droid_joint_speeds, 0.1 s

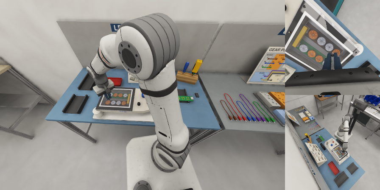R joints -41 18 110 1 51 6, 420 311 131, 0 1 -100, -56 83 1, 8. Torso joints 480. Base. Head -8 51. Camera -1 139 641, 62 -9 -78, -14 -99 0

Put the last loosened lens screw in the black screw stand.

[0.58, -0.11, 0.16, 0.00, -0.06, -0.58, 1.00, 0.000, 0.000, 0.000, 0.00, 0.00, 0.00]
